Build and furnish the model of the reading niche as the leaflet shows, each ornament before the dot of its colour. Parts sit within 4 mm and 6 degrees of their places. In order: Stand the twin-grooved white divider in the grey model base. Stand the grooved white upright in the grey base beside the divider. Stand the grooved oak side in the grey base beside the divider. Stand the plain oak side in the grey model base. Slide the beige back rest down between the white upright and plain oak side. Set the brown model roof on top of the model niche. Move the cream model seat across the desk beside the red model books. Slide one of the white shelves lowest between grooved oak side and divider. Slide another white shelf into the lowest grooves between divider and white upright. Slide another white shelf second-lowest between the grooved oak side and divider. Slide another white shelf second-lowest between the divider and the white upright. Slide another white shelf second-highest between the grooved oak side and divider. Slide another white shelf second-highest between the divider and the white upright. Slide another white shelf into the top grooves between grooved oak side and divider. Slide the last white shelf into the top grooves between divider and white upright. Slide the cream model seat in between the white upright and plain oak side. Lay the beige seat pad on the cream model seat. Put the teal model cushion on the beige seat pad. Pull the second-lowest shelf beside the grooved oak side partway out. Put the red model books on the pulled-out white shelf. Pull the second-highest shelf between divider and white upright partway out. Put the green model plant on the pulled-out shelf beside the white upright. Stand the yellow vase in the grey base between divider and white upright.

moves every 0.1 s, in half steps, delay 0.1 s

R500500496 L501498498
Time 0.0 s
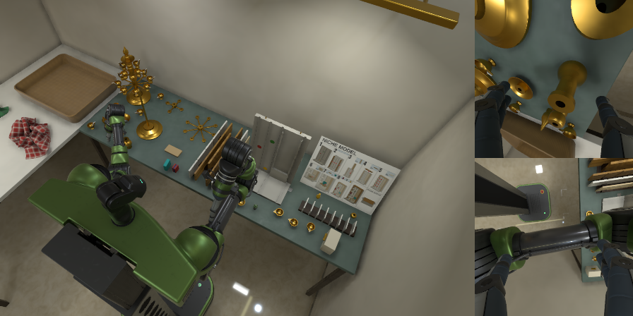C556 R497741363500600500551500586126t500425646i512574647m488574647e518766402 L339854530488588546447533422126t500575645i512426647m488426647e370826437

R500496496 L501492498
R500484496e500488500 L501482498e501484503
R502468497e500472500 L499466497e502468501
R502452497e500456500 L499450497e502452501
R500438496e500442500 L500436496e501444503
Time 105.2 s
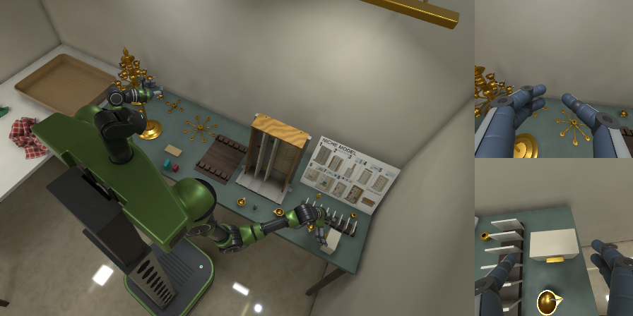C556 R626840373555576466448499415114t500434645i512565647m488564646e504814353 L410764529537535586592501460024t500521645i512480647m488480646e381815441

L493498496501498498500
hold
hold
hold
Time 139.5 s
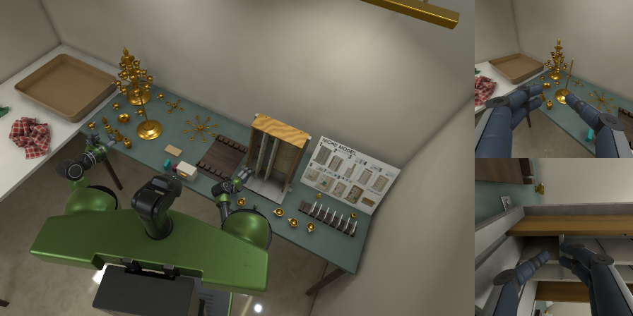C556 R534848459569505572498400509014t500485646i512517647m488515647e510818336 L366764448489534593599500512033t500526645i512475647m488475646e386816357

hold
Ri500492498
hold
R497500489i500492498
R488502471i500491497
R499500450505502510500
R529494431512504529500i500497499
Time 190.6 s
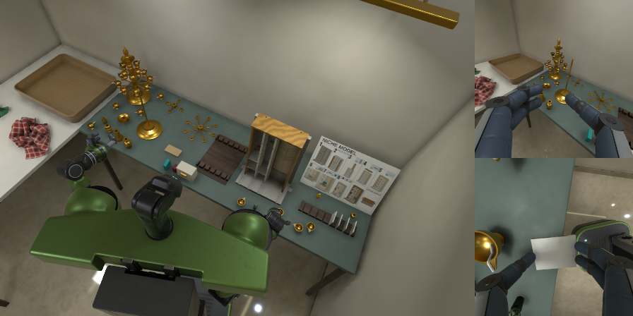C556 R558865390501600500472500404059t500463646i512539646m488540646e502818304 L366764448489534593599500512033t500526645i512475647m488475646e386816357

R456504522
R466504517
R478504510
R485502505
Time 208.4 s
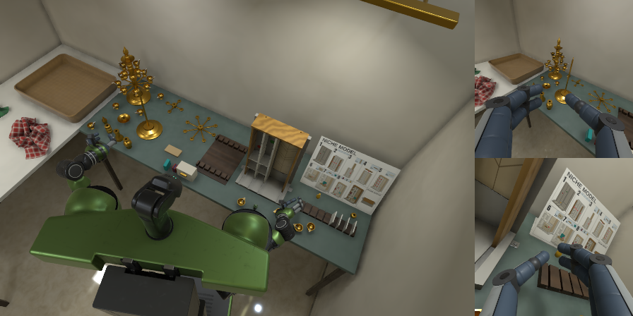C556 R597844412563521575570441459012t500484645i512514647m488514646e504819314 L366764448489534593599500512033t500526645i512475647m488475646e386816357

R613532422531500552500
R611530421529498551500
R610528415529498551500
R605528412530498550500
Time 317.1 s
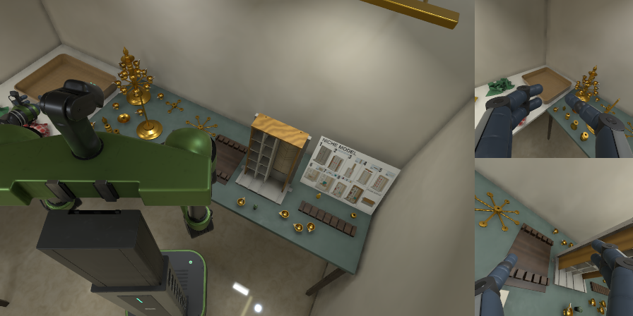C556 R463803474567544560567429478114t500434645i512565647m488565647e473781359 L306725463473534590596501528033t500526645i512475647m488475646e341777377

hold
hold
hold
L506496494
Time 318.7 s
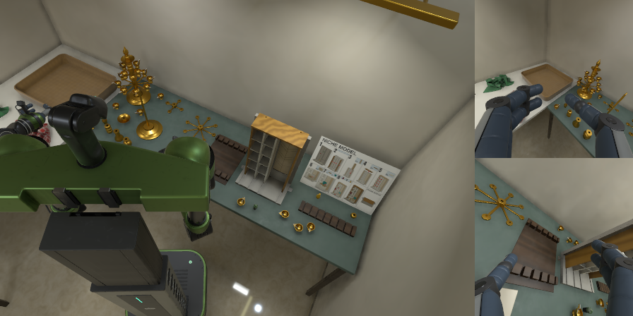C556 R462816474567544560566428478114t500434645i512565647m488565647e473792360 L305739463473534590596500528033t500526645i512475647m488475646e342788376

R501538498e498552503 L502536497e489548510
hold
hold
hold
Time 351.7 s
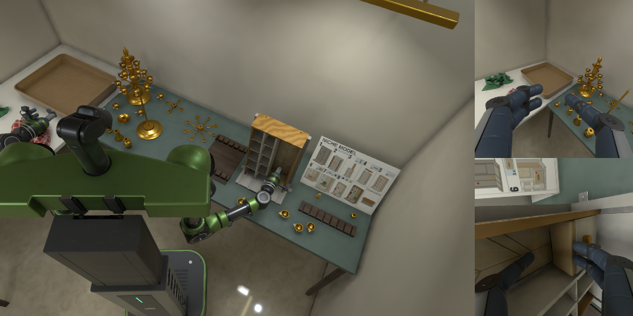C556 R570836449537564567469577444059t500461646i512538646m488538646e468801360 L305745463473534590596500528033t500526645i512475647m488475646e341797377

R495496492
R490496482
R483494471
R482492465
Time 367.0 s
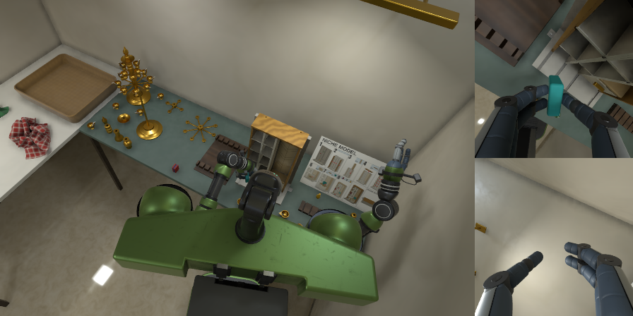C556 R658708404551484585549586487033t500475645i512524647m488524647e590797326 L529827442514597521599486498016t500518645i512485646m488485646e469797354

L524518489540564518500
L524516489542564519500
L525512490542564519500
L525510490542564519500
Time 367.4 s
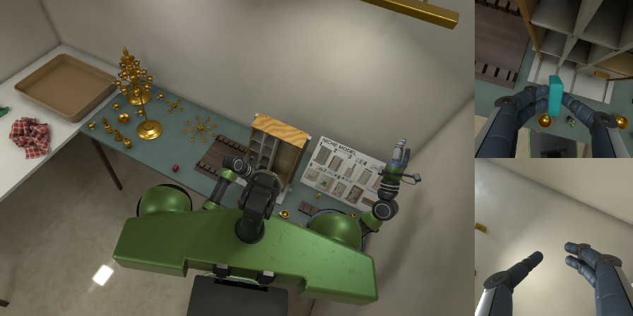C556 R658708405550484585549586487033t500475645i512524647m488524647e590797326 L533830441514591538592502461016t500518645i512485646m488485646e470797351

L524508492540564518500
L522508490540566518500
L520508491540566518500
L518506490539566520500
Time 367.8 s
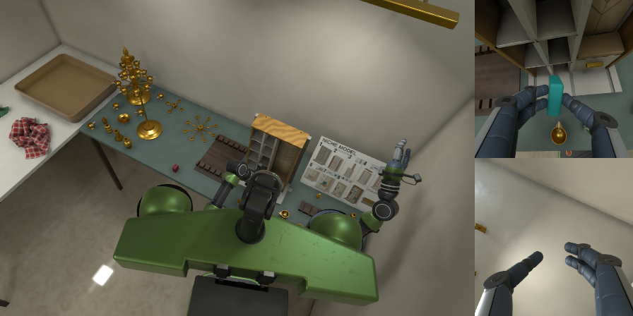C556 R658708405550484585549586487033t500475645i512524647m488524647e590797326 L537832440522582552571524433016t500518645i512485646m488485646e470798349

L515504491539564520500
L517502492539564520500
L516502489538566522500
L516502489538566522500
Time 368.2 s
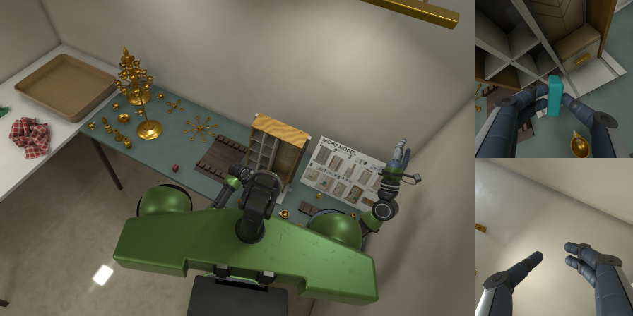C556 R658708405550484585549586487033t500475645i512524647m488524647e590797326 L541832439533573560539547421016t500518645i512485646m488485646e470798347

L515504488537566523500
L515502488537566523500
L514502485536566525500
L514502485536566525500
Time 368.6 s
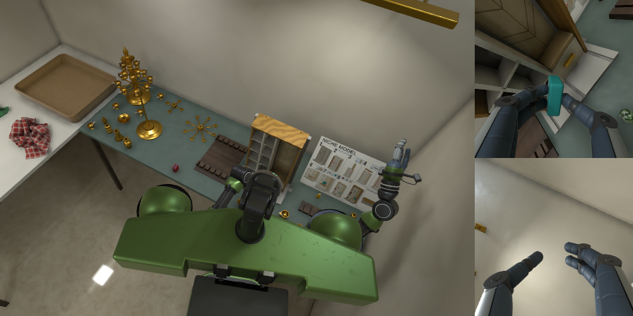C556 R658708405550484585549586487033t500475645i512524647m488524647e590797326 L543833437545566560506565424016t500518645i512485646m488485646e470798346

L514502485535566527500
L516502486535566527500
L517500487535566527500
L517500487535564527500
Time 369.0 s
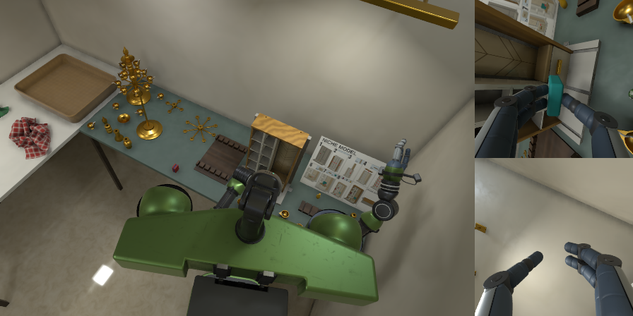C556 R658708405550484585549586487033t500475645i512524647m488524647e590797326 L547833435558562552466577446016t500518645i512485646m488485646e470798346

L519498488534564528500
L519498488534564528500
L522496488534566528500
L522496490534566528500
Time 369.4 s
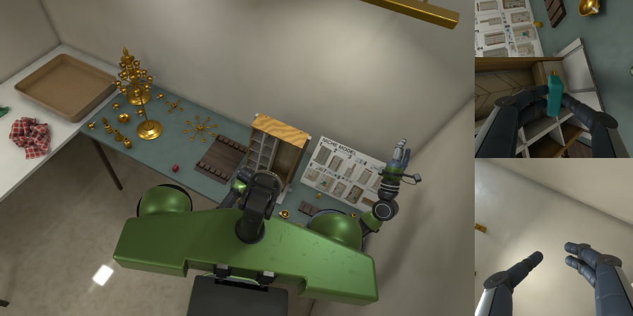C556 R658708405550484585549586487033t500475645i512524647m488524647e590797326 L551833433566563541439577480016t500518645i512485646m488485646e472798346

L522496490534566528500
L525496490533566530500
L522496490533564530500
L524494492533564530500
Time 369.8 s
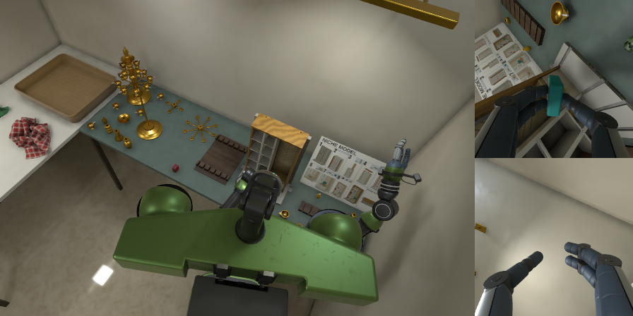C556 R658708405550484585549586487033t500475645i512524647m488524647e590797326 L554833432568567530427567514016t500518645i512485646m488485646e474797347

L524494492531564529500
L521494492531566529500
L519496493530566531500
L518496494532566532500
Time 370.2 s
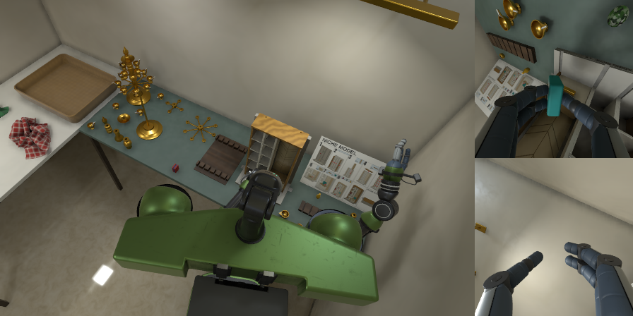C556 R658708405550484585549586487033t500475645i512524647m488524647e590797326 L559833430565574517430549552016t500518645i512485646m488485646e476797348

L517494496532564532500
L515494498532564532500
L514494500531564534500
L512494503531564534500
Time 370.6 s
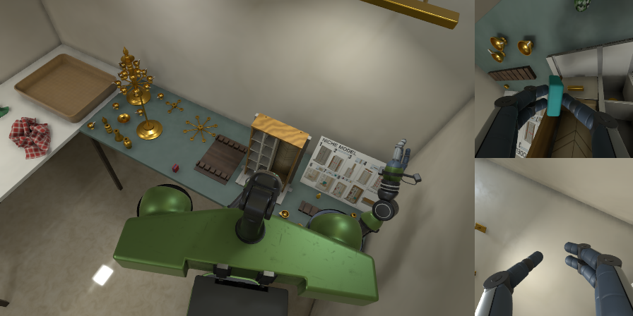C556 R658708405550484585549586487033t500475645i512524647m488524647e590797326 L562832430553584508451522585016t500518645i512485646m488485646e480795350

L511492505531564534500
L509492508531564534500
L507492511531564534500m500506498
L507490516531564534500
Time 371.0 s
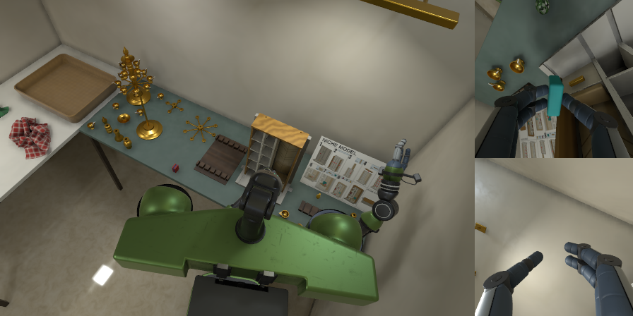C556 R658708405550484585549586487033t500475645i512524647m488524647e590797326 L563832431540591506479502598016t500518645i512485646m488485646e482795351

L508488521533562535500
L509486527535562534500
L510486532535560534500
L514486537535556531500
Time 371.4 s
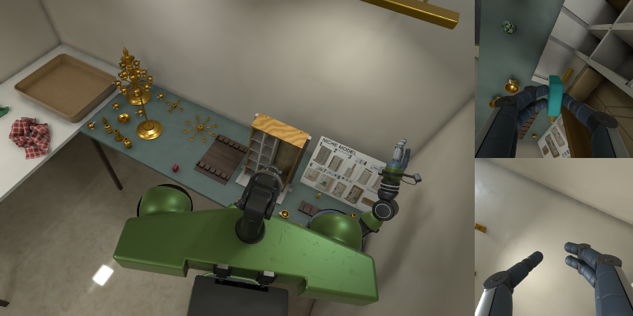C556 R658708405550484585549586487033t500475645i512524647m488524647e590797326 L565830435525596512516484597016t500518645i512485646m488485646e485793353

L517488541531546526500
L515494540525534520500
L511496531516520512500
L506496520
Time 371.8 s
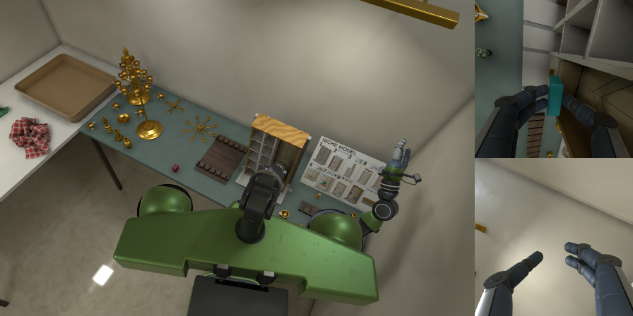C556 R658708405550484585549586487033t500475645i512524647m488524647e590797326 L567829442514596523543473586016t500518645i512485646m488485646e488792355

L504498509
hold
hold
L498498499
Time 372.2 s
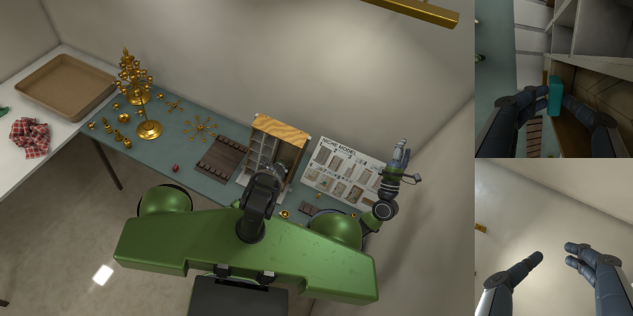C556 R658708405550484585549586487033t500475645i512524647m488524647e590797326 L568829444513596525546472584016t500518645i512485646m488485646e489791357

hold
L498498499500502500500
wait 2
L497498498500500500500
L497500501499498502500
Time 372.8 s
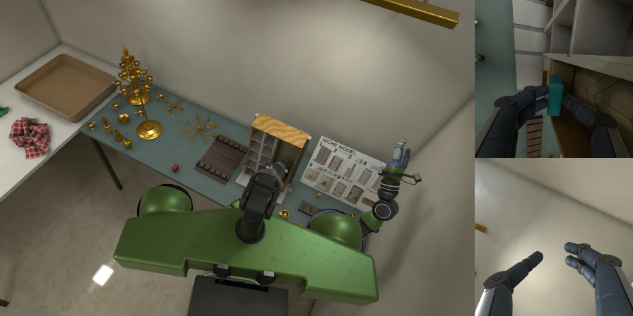C556 R658708405550484585549586487033t500475645i512524647m488524647e590797326 L568829444513596525546472584016t500518645i512485646m488485646e489790357

L500502507496498502500
L503502514494498506500
L503504518492498505500
L502504515492498505500
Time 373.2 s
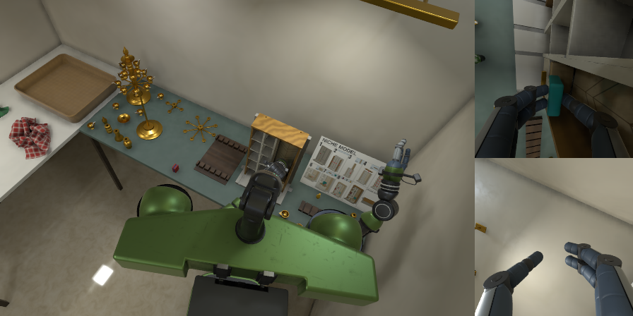C556 R658708405550484585549586487033t500475645i512524647m488524647e590797326 L569829446511597523546475585016t500518645i512485646m488485646e491789359

L501506510495498504500
L500504504
L497504501
hold
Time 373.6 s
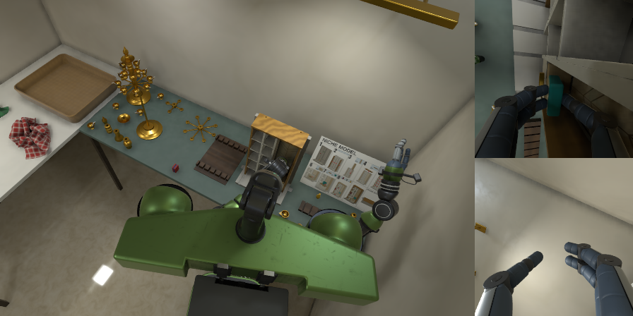C556 R658708405550484585549586487033t500475645i512524647m488524647e590797326 L569831448509598520546478586016t500518645i512485646m488485646e493787362

hold
hold
Lt500494498i500505499m500504499
L497496498t500498500i500502500m500501500
Lt500501500i500499500m500499500
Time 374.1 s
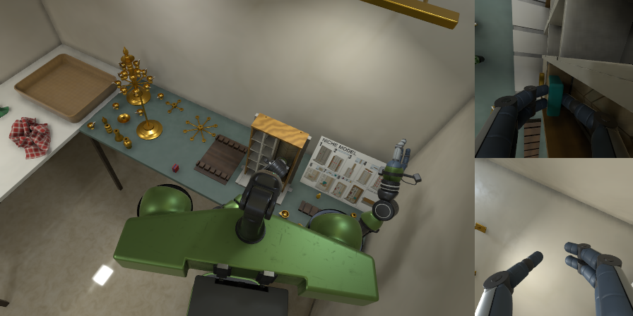C556 R658708405550484585549586487033t500475645i512524647m488524647e590797326 L569831448509598520546478586016t500518645i512484647m488484646e493787362

L497494498t500502500i500498500m500498500
Lt500503500i500497500m500497500
L498492499t500504500i500496500m500496500
L498478496t500512500i500487500m500488500
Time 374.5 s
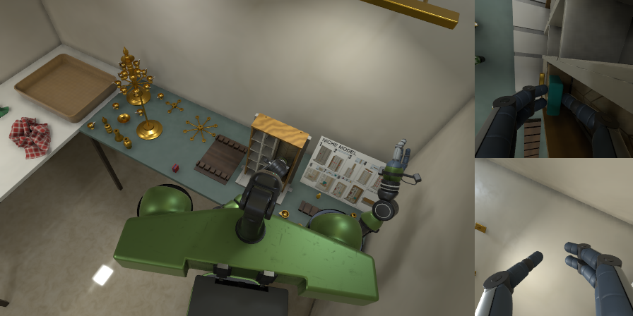C556 R658708405550484585549586487033t500475645i512524647m488524647e590797326 L569830448509598520546478586022t500521645i512482647m488481646e493787362

L498464496504500498500m500488500
L495468492515500491500
L492482490531500481500
L490496489542502474500
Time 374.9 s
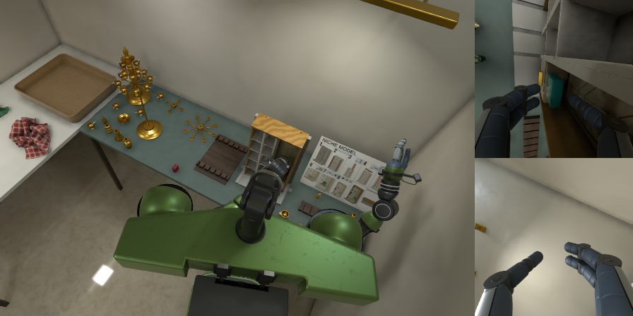C556 R658708405550484585549586487033t500475645i512524647m488524647e590797326 L569826447513596527545470584044t500531645i512470647m488470646e491789359

L490502489549502471500
L492504490551502471500
L492506490551502471500
L495508490546502475500
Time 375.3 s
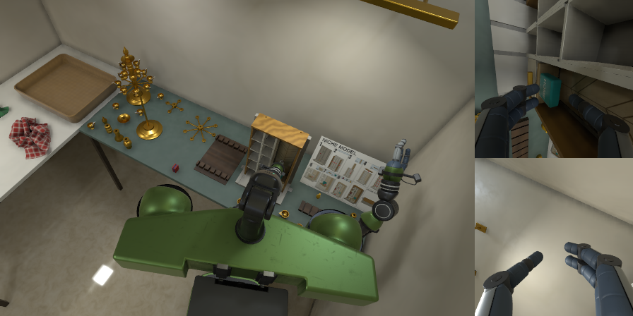C556 R658708405550484585549586487033t500475645i512524647m488524647e590797326 L568826447525584549539445574045t500532645i512470647m488469646e483794351

L496510491540502478500
L498512492536502480500
L497516493532502482500
L497520493532502482500
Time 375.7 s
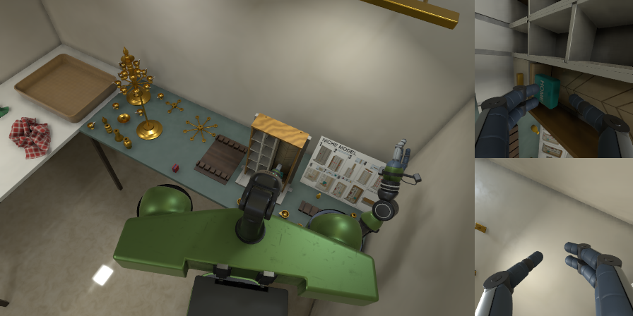C556 R658708405550484585549586487033t500475645i512524647m488524647e590797326 L567828446535566566531425559045t500532645i512470647m488469646e476797344

L498520496531502484500
L501518498528502485500
L506510501523502486500
L507504507
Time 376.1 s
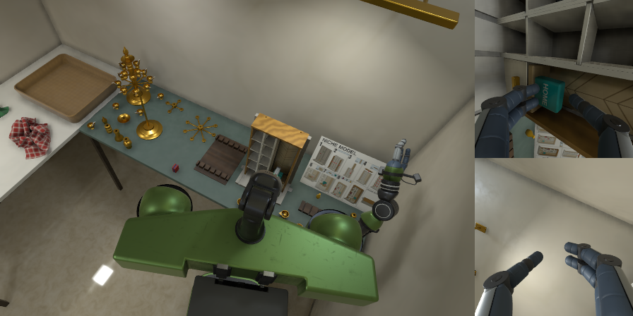C556 R658708405550484585549586487033t500475645i512524647m488524647e590797326 L567831446540552575525414546045t500532645i512470647m488469646e475798342

L509500513508502495500
L510498518
L511498521
L511498521
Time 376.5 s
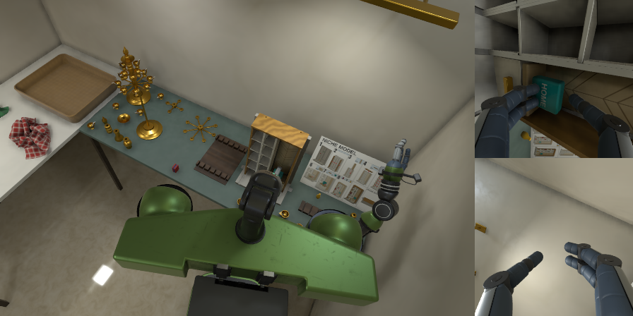C556 R658708405550484585549586487033t500475645i512524647m488524647e590797326 L569832449542547577523412541045t500532645i512470647m488469646e477797344

L507496519
L506498513
L504498509
hold
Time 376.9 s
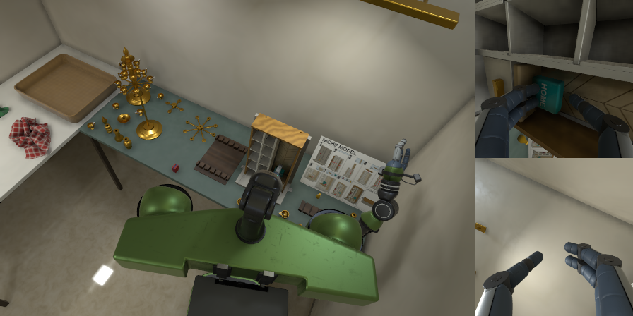C556 R658708405550484585549586487033t500475645i512524647m488524647e590797326 L571831452542547577523412541045t500532645i512470647m488469646e480796347

L498498496
L490496486
L484494473
L476492459
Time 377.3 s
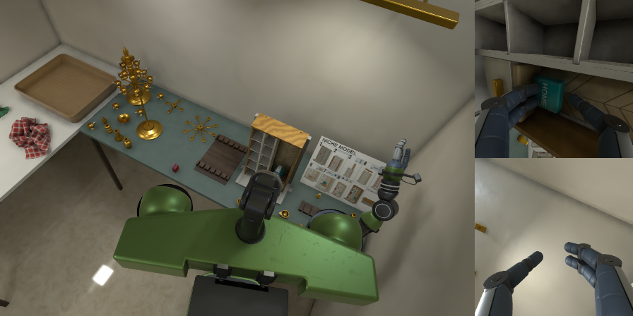C556 R658708405550484585549586487033t500475645i512524647m488524647e590797326 L571831451542547577523412541045t500532645i512470647m488469646e480796347

L473490452
L472492454
L478492463
L485494474
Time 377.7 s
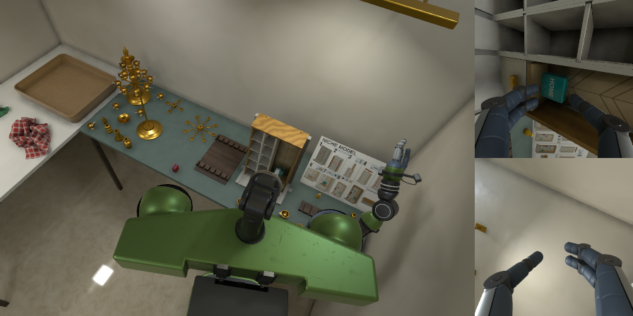C556 R658708405550484585549586487033t500475645i512524647m488524647e590797326 L567830444542547577523412541045t500532645i512470647m488469646e474798342

L491496485
hold
hold
hold
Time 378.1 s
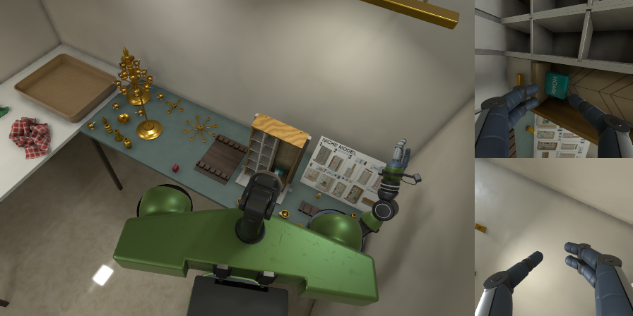C556 R658708405550484585549586487033t500475645i512524647m488524647e590797326 L565830442542547577523412541045t500532645i512470647m488469646e472799339

L493496493495496490500t500496500i500505499m500504500
L487496490488492478500t500489500i500513499m500512500
L481494486479488461500t500489500i500512500
L475494484472484447500t500489500i500512500m500512500
L469492485468480438500t500498500i500501500m500502500
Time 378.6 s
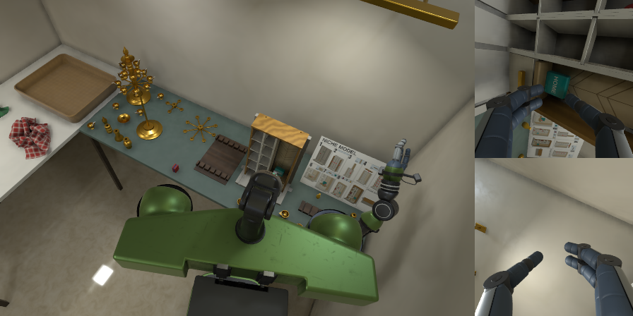C556 R658708405550484585549586487033t500475645i512524647m488524647e590797326 L564829440546547576509413548025t500522645i512480647m488479647e470800337

L466492486466478434500t500495499i500504499m500504499
L468492491466478434500t500498500i500501500m500501500
L465494495463478434500t500497499i500503499m500503499
L467492500463478434500t500499501i500502501m500502501
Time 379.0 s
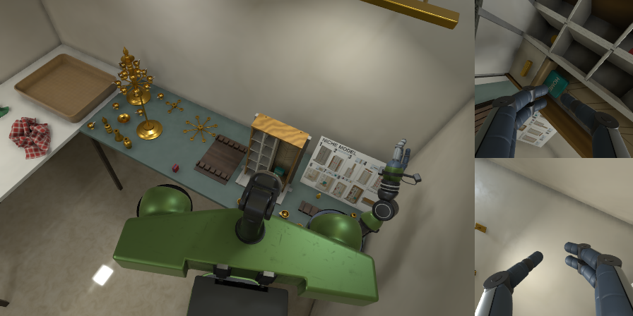C556 R658708405550484585549586487033t500475645i512524647m488524647e590797326 L559828438553542573472428563017t500518645i512484646m488483646e466800335

L466492505463478434500t500499500i500501500m500501500
L466492509463478434500t500496499i500503499m500503499
L464492515463478434500t500499500i500501500m500501500
L465492518463476434500t500497499i500503499m500503499
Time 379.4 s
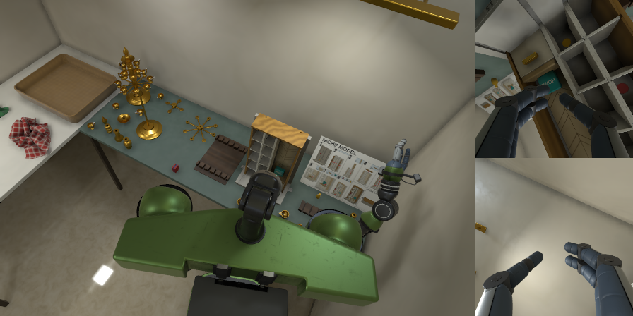C556 R658708405550484585549586487033t500475645i512524647m488524647e590797326 L554827439560536572441459570013t500515645i512486646m488485646e464800333

L466492521463476434500t500501500i500499500m500499500
L465494523463476434500t500497499i500502499m500502499
L466494524465478436500t500501500i500499500m500500501
L467494522463478434500t500497500i500502500m500502500
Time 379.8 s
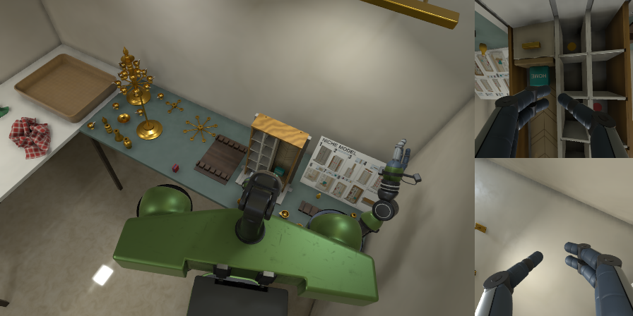C556 R658708405550484585549586487033t500475645i512524647m488524647e590797326 L549826443562529573425494566011t500515644i512486646m488486646e463800333

L467496522463478434500t500495498i500504499m500504499
L468496520463478434500
L469496519462478436500t500503501i500498501m500498501
L468496518462478436500
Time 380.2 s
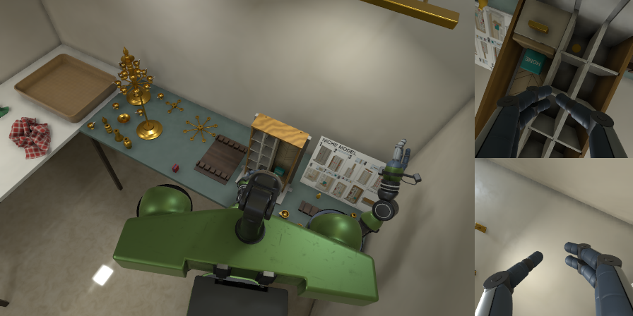C556 R658708405550484585549586487033t500475645i512524647m488524647e590797326 L544825447562521575423535553004t500510643i512489645m488489645e463800333

L469496516463478434500
L469498516463476434500
L470498514463476434500t500501501
L471498512463478434500
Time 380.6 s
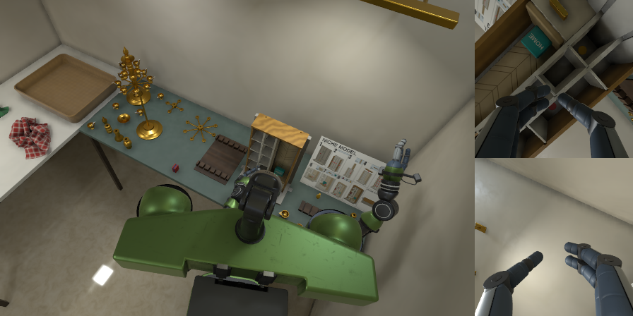C556 R658708405550484585549586487033t500475645i512524647m488524647e590797326 L539825450558514580441575530012t500515645i512486646m488486647e462800333

L469498511463478434500
L469496511463480434500
L474496515464480437500
L485496528468482445500
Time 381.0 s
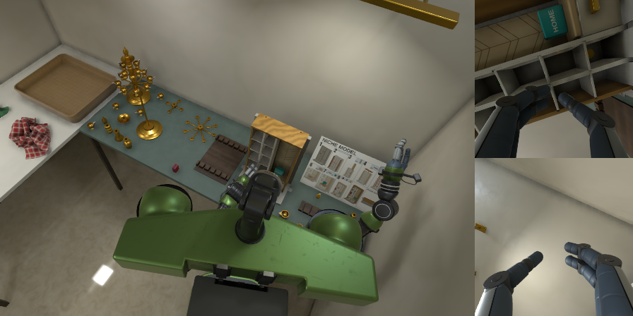C556 R658708405550484585549586487033t500475645i512524647m488524647e590797326 L534825452552510585471596506012t500516646i512486646m488486647e461801333

L500496542475486456500
L513496551484492473500
L519498549
L517498534
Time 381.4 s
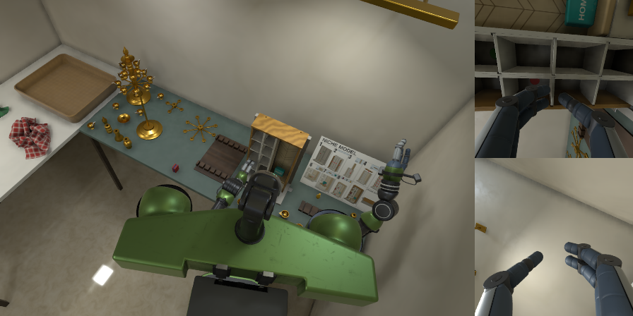C556 R658708405550484585549586487033t500475645i512524647m488524647e590797326 L533824458548510587493599492012t500516646i512486646m488486647e463800337

L511498521
hold
L501498503
hold
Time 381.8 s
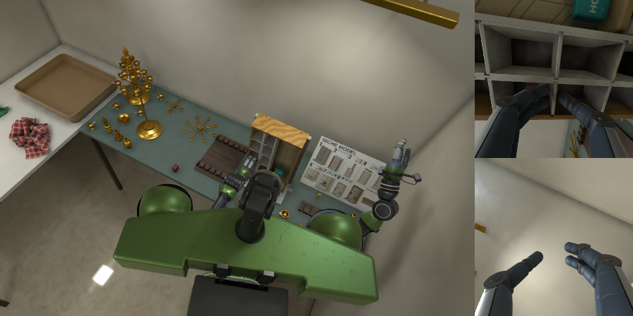C556 R658708405550484585549586487033t500475645i512524647m488524647e590797326 L536824463548511587495599491012t500516646i512486646m488486647e466799342

hold
hold
Lt500495500i500504500m500505500
hold
Lt500494500i500504500m500505500
